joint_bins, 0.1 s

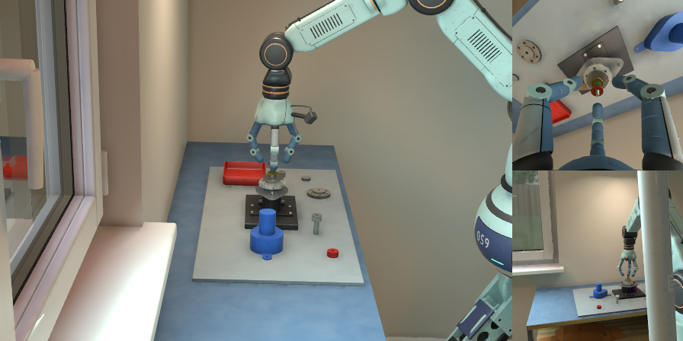R joints 24 31 83 4 58 -36, 499 -227 147, 0 0 -100, 98 18 0, 51, tips 0 -34 146, 29 17 147, -29 17 146. Torso joints 241. Base. Camera 1174 1484 781, -33 -88 -34, -94 34 3

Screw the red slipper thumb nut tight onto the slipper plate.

126 124 132 128 128 114 80 128 132 128 124 126 128 132 126 128 128 128 128 128
